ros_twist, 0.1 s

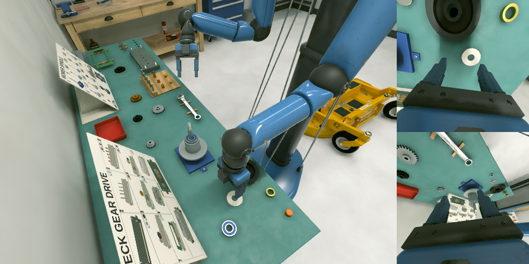R 415 -241 214, 33 47 -82, -82 57 0, 64. L 517 226 71, 0 0 -100, -3 100 0, 71. Base. Camera 722 446 673, -29 -60 -75, -86 50 -7

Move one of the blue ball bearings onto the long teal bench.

right_twist: {linear: {x: 0.000, y: 0.000, z: 0.000}, angular: {x: 0.00, y: 0.00, z: 0.00}}
right_gripper: {position: 0.064}
left_twist: {linear: {x: 0.025, y: -0.150, z: 0.216}, angular: {x: 0.01, y: 0.08, z: -0.31}}
left_gripper: {position: 0.063}
cmd_vel: {linear: {x: 0.000, y: 0.000}, angular: {z: 0.00}}
